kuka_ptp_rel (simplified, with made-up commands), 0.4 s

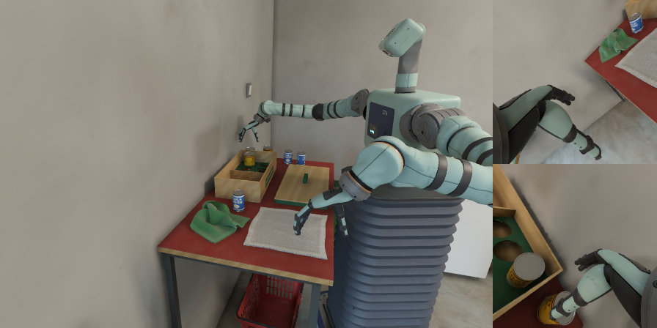R joints 32 69 -17 71 92 -69 15, 542 -529 147, 0 0 -100, 100 2 0, 81, tips 13 -7 104, 18 89 104, 3 85 105. L joints -7 79 19 109 103 -76 23, 406 471 212, 0 0 -100, -98 20 0, 81, tips 13 10 103, 18 -89 104, 3 -90 105. Torso joints 317. Base. Camera 577 1002 564, -1 -94 -34, -100 1 0

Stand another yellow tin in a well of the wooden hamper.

R: PTP_REL {A1 -0.24, A2 -1.73, A3 -0.53, A4 -5.86, A5 -4.67, A6 4.16, A7 1.28}
R: SET_index({index_x 0.1, index_y -3.3, index_z 0.7})
